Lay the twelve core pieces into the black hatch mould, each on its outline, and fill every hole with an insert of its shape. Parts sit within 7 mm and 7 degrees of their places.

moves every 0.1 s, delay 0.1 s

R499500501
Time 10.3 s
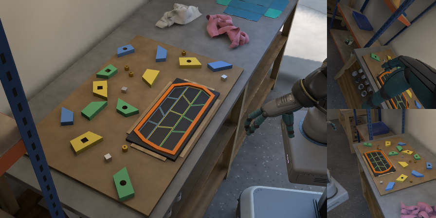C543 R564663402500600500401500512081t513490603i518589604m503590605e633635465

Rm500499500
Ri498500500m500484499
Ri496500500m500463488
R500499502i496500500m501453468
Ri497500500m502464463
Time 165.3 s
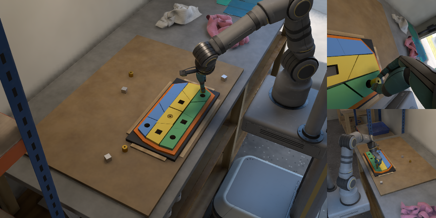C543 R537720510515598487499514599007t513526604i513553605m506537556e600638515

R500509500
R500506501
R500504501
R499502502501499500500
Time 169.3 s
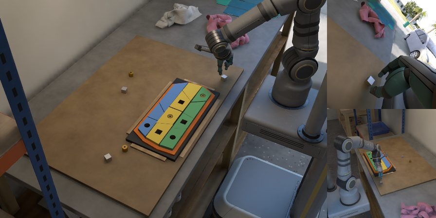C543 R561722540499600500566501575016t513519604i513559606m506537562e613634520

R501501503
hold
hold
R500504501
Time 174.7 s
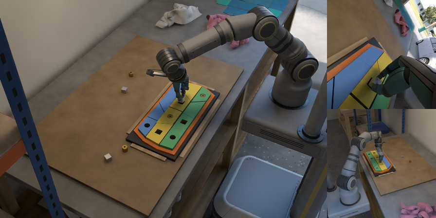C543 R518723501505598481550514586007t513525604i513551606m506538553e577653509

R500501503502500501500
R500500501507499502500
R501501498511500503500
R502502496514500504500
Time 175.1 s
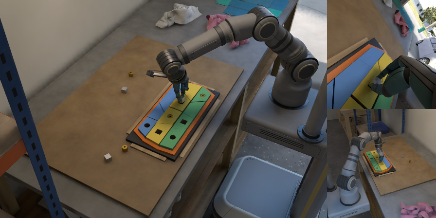C543 R518723501504599486549510587007t513525604i513551606m506538553e577654507

R502504496513500504500t501508498i502492497
R501504498t500503499i500497499
R501504499504500501500t500499500i500501500
Rt500499500
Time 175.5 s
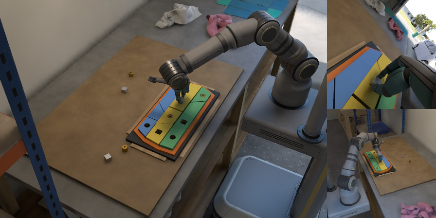C543 R518725500500600500549501587008t513524604i513552606m506538553e577655504

Rt500498500i500502500
R500500501t500498500i500502500
R500500501t500495500i499506500m500500501
Rt500497500i500505500m500501503
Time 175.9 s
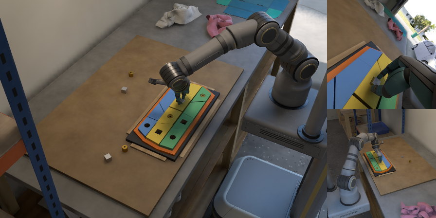C543 R518725500500600500549500587012t513522604i513554606m506538553e577655504

Rt500499500m500499505
R499499502500499500500t500499500i500502499m499500505
R494496507500495500500m499500505
R487492514500490500500i500501500m500499504
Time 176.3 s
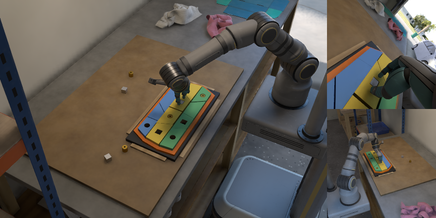C543 R518725500500600500548500587016t513519604i513559605m505538558e577655504

R477488523500482500500m500499503
R468486531500475500500m500499502
R459485540500468500500
R454486545500463500500
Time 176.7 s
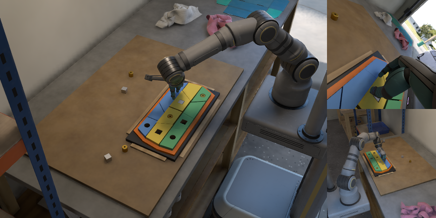C543 R510722508500600500528500596017t512519604i513560606m505536562e577654507

R451489548500461500500
R450494549500460501500
R450499549500460501500
R451503549500461501500
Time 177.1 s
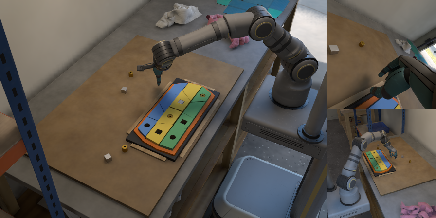C543 R493718524500600500482500598017t512519604i513560606m505536562e575654514

R452505547500462501500
R456507543500465501500
R463508537500470501500
R472509528500477501500
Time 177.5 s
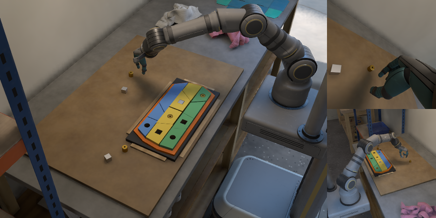C543 R477720540501600500442500581017t512519604i513560606m505536562e571659524

R481507519500485501500
R489505511500492501500
hold
hold
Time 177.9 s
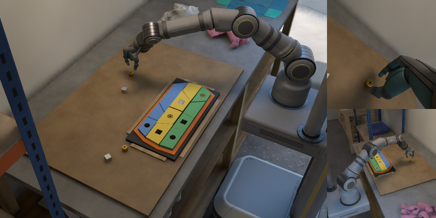C543 R470723546500600500428500570017t512519604i513560606m505536562e568663528

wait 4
R501500500
hold
hold
hold
R500503501
R500508501
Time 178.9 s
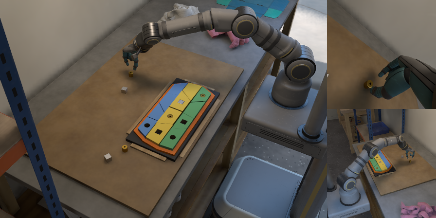C543 R470723546500600500428500570017t512519604i513560606m505536562e568663527

R500513501
R500515501
R500515501499499500500
R500514502
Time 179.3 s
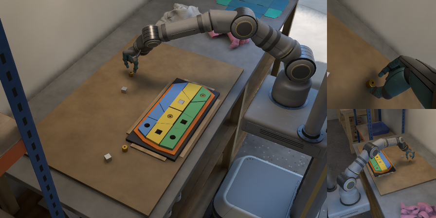C543 R470727546500600500428500570017t512519604i513560606m505536562e567664527

R499510502
R499507501500500500500
R500503501
hold
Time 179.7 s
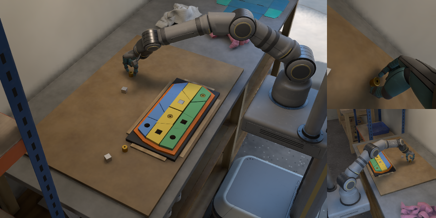C543 R469731546500600500428500569017t512519604i513560606m505536562e567666528

R501500501
Rt500503500i500496500
Rt500505500i500494500
Ri500494500
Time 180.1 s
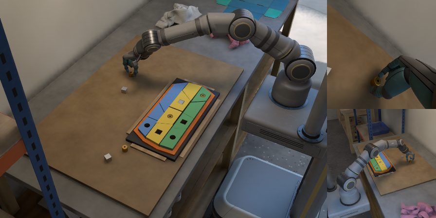C543 R470731546500600500428500569013t513521604i513557606m505536562e567665528

Rt500505500i500494500
Rt500504500i500493500
Rt500504500i501493500
Rt501502499i501495498
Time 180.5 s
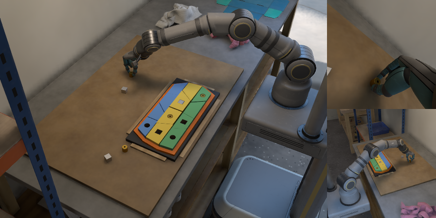C543 R470731546500600500428500569008t513524605i513552607m505536562e567665528

Rt501507498i502493497m500500498
R500499501t501511497i501490496m500500497
R500494501i501491497
R500487501t500512497i501490497m500500497
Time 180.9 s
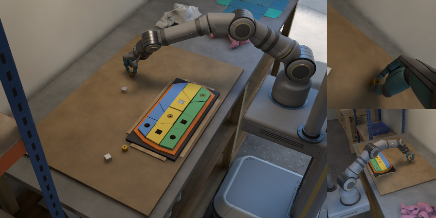C543 R469731547500600500428500569007t513524604i513550605m505537560e567665528

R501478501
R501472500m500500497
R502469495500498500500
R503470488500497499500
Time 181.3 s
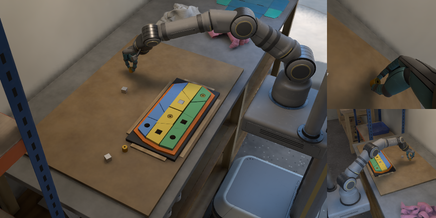C543 R470723546500600500428500569006t512525604i513551606m505537557e568663528

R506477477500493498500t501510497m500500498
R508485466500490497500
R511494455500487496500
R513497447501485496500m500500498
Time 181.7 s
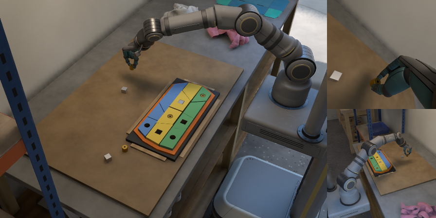C543 R472717536503600500421502561006t512525604i513551606m505537555e571659525

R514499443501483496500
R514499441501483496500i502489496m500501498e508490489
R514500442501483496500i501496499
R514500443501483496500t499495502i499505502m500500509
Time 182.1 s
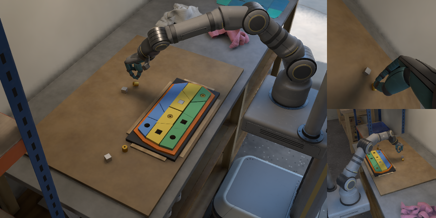C543 R477716515507600503410505544000t513532602i515542603m505538553e574655521

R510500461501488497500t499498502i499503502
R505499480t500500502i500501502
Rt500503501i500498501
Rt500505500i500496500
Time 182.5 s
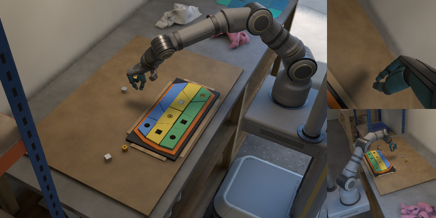C543 R479716505509599505406507534000t513531605i514545606m505537562e575654518

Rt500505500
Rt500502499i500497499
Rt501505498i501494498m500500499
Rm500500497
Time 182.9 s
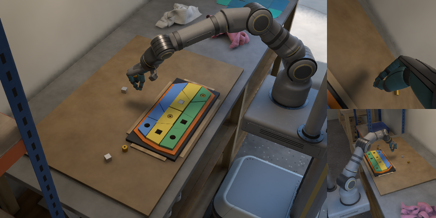C543 R479716505509599505406507534000t513533604i514543605m505537562e575654518

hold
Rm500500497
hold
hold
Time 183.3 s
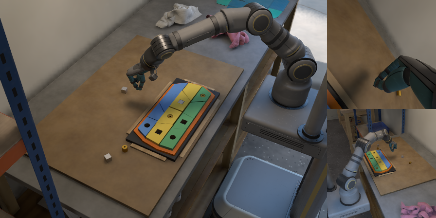C543 R479716505509599505406507535000t513534604i514542605m505537558e575654518

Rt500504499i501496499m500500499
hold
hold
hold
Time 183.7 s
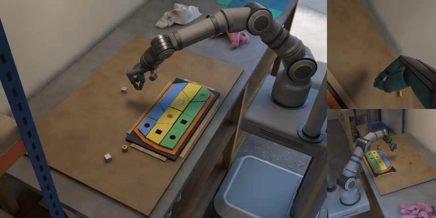C543 R479716505509599505406507535000t512533604i515542605m505537557e575654518

Rt500503499
hold
R501500503501497500500t501499499i500501500m500500501
R501501506503492500500t500492500i499511501m500500503
R502502513505485499500t500486500i498517501m500500504
R502503518507478499500i498520501m500500504
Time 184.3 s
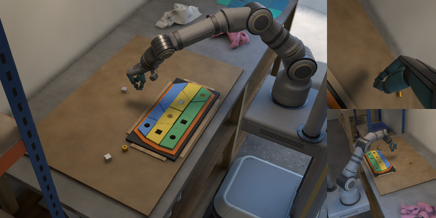C543 R479717506509599507405507530000t513529604i514545606m505537559e576653519

R503503524509470500500
R504503528511465501500i499505499
R505502531512461502500
R505502532512461503500i500499499
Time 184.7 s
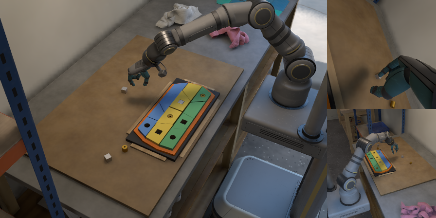C543 R480718515504598521400505495017t512519604i513561606m506537562e579650527

R505501532512460505500
R506501532511461506500
R506501532510461507500
R506501533509461508500t500501500
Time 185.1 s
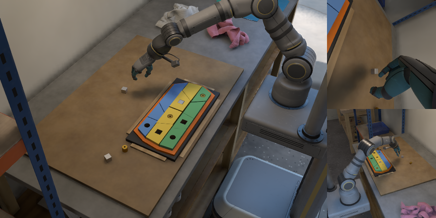C543 R481718526486593533413504451017t512518604i513560605m506537562e584650540

R506501534508460510500
R506500535507460511500e516537567
R506501535506460512500e515549565
R505502536505461513500
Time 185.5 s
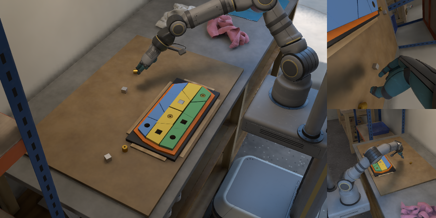C543 R483719537460587528445502416017t512519604i513560605m506537562e589661562

R504506535503462513500
R504510534502464512500
R503513529501469511500
R503514523500474509500
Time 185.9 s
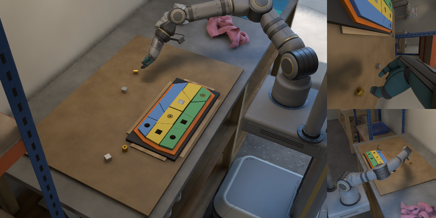C543 R483721548439579509486500401017t512519604i513560605m506537562e591680575

R502512515500482506500
R501509509500489503500
R501505504500495502500
hold
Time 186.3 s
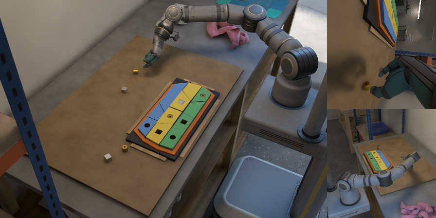C543 R484725553433574495507500400017t512519604i513560605m506537562e589688576

hold
hold
R496504499500501500500
R492508498
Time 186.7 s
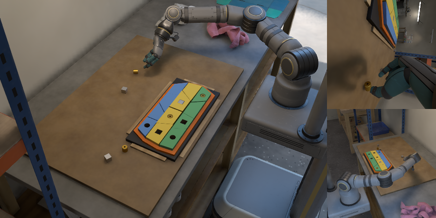C543 R484725553433574494508500400017t512519604i513560605m506537562e589688576

R488513497500502501500
R486515497500503501500
R486516496500503501500
R487514497500503501500
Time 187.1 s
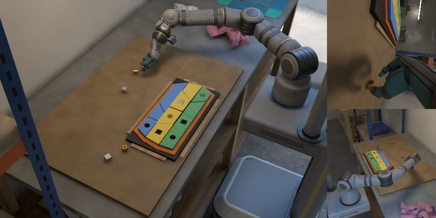C543 R480730552432573496506500400017t512519604i513560605m506537562e585691574

R490511497
R494508499500502501500t500502500i500497500
R497504499t500505500i500495500
Ri500495500
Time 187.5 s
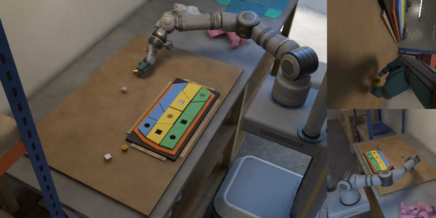C543 R476733551431573498503500400015t513520604i513559605m506537562e583693573

Rt500504500i500495500
Rt500504500i500495500
Ri500495500
Rt500499500i500498500
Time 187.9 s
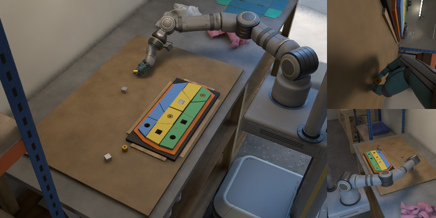C543 R476734551431573498503500400008t513525605i513553606m506537562e583693573

Rt501504499i501495499m500500499
Rt501508497i502492497m500500497
Rt501511497i502490497
R500498500i501491497m500500497
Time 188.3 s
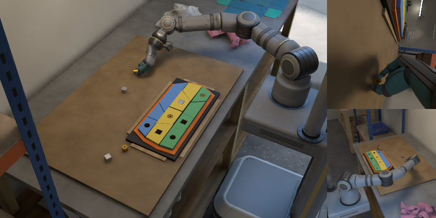C543 R476734551431573498503500400006t513525604i514551605m506537561e583693573

R500493500t501510497i501490497m500500497
R500486500
R500476501m500500497
R501468500
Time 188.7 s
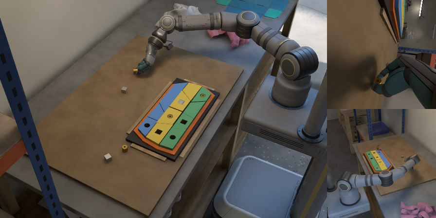C543 R476731551431573498503500400006t513526604i513552605m506537557e583691573

R501464495500502497500
R502465487501505494500m500500498
R502473475501509487500
R502482464501514481500
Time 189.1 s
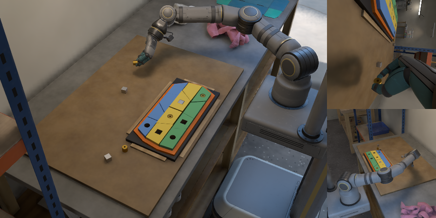C543 R477719549434576501499500400006t513526604i513552605m506537555e583682570

R503491452500518475500m500501498
R504495445498522471500e479472465
R505497441496524469500e475480460
R504498441494525469500
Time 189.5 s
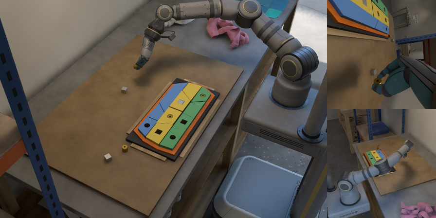C543 R479717533461591511478503402006t513526604i513552605m506538553e576672559

R504498441492525469500
R505498442490525470500
R508499442487526470500
R511500443485526471500
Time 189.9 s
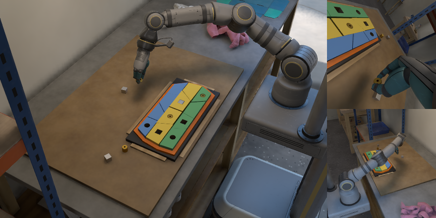C543 R481716512500600508452507412006t513526604i513552605m506538553e567672544

R512501444483526473500
R510502446482526474500
R506505448481526476500
R501507451480525478500
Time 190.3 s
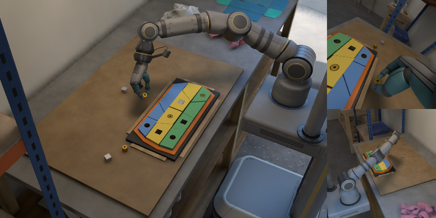C543 R486717491532593483430511429006t513526604i513552605m506538553e564675537

R499507458482522482500
R499507466485517486500
R500505477489512492500
R501504486493507495500
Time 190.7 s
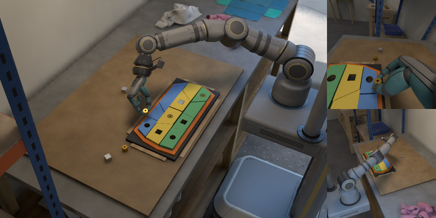C543 R486719476543579456417515446006t513526604i513552605m506538553e562678535

hold
R501500499499502499500
hold
hold
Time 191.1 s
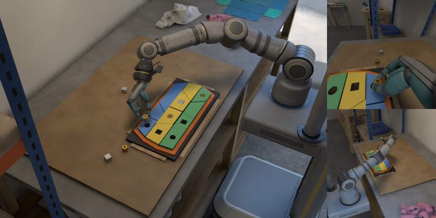C543 R486720473543576451415515450006t513526604i513552605m506538553e562678536

hold
R503503496500499503500
R505506491500499504500
R505508491501499504500
